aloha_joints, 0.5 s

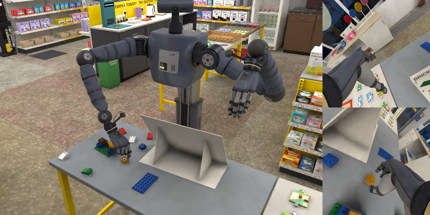R joints 90 21 -146 93 23 6 55, 446 -69 47, 0 0 -100, 12 99 0, 30, tips 15 15 124, 15 78 125, 6 43 74, -10 40 66, -21 39 59. L joints -3 68 48 119 78 -103 12, 381 476 444, 0 0 -100, -100 0 0, 96, tips 15 12 123, 21 -106 124, 4 -106 125, -13 -107 122, -28 -104 102. Torso joints 776. Base. Camera 1286 760 907, -73 -51 -45, -56 83 -2
[-0.049, 1.180, 0.841, 2.081, 1.358, -1.805, 0.212, 1.00, 0.015, 0.012, 0.123, 0.021, -0.106, 0.124, 0.004, -0.106, 0.125, -0.013, -0.107, 0.122, -0.028, -0.104, 0.102, 1.572, 0.371, -2.552, 1.625, 0.400, 0.106, 0.961, 0.32, 0.015, 0.015, 0.124, 0.015, 0.078, 0.125, 0.006, 0.043, 0.074, -0.010, 0.040, 0.066, -0.021, 0.039, 0.059, 0.776, 0.000, 0.000, 0.000]

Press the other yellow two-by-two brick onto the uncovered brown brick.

[-0.051, 1.177, 0.840, 2.082, 1.355, -1.803, 0.210, 1.00, 0.015, 0.012, 0.123, 0.021, -0.106, 0.124, 0.004, -0.106, 0.125, -0.013, -0.107, 0.122, -0.028, -0.104, 0.102, 1.544, 0.368, -2.544, 1.601, 0.398, 0.106, 0.951, 0.30, 0.015, 0.017, 0.124, 0.015, 0.076, 0.125, 0.006, 0.043, 0.074, -0.010, 0.040, 0.065, -0.021, 0.039, 0.059, 0.777, 0.000, 0.000, 0.000]
